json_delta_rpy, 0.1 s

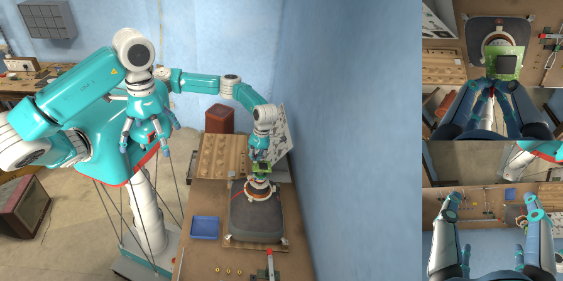R 365 -245 1418, 0 0 -100, 48 88 1, 126, tips 0 -73 123, 72 0 123, 0 72 123, -72 0 123. L 546 137 1091, -6 -1 -100, 91 -42 -5, 4, tips 0 8 123, 9 0 123, 0 -10 122, -8 0 123. Base. Camera 706 -630 1806, -33 70 -63, 91 42 -1

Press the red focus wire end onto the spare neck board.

{"left": {"grip": 0.00}}
